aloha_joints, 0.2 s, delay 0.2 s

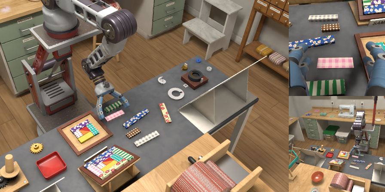R joints -7 81 138 8 -92 97, 544 15 56, 80 -4 -60, -6 -100 -1, 123, tips 18 -70 147, 18 70 147, -18 69 147, -18 -70 147. Torso joints 614. Base. Camera 1393 -540 1200, -53 46 -72, 62 78 5
[-0.119, 1.405, 2.415, 0.139, -1.600, 1.694, 0.98, 0.018, -0.070, 0.147, 0.018, 0.070, 0.147, -0.018, 0.069, 0.147, -0.018, -0.070, 0.147, 0.614, 0.000, 0.000, 0.000]

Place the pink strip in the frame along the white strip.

[-0.138, 1.412, 2.407, 0.162, -1.597, 1.710, 0.98, 0.018, -0.070, 0.147, 0.018, 0.070, 0.147, -0.018, 0.069, 0.147, -0.018, -0.070, 0.147, 0.614, 0.000, 0.000, 0.000]
